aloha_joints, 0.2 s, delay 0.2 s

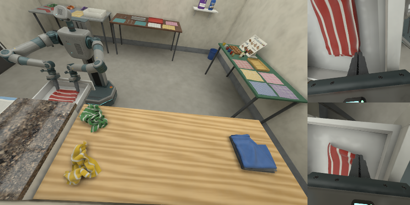R joints 82 35 -101 130 -125 85 7, 519 -119 752, 34 2 -94, -94 -4 -34, 3. L joints 89 29 -108 130 57 -83 19, 509 100 751, 34 2 -94, -94 -4 -34, 3. Torso joints 586. Base. Camera 1370 925 1752, -63 4 -77, -7 99 11
[1.549, 0.503, -1.891, 2.270, 0.999, -1.442, 0.330, 0.02, 1.439, 0.607, -1.754, 2.273, -2.176, 1.479, 0.120, 0.02, 0.586, 0.000, 0.000, 0.000]

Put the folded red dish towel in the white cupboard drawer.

[1.549, 0.502, -1.891, 2.270, 0.998, -1.444, 0.331, 0.12, 1.439, 0.609, -1.754, 2.273, -2.175, 1.478, 0.118, 0.12, 0.586, 0.000, 0.000, 0.000]
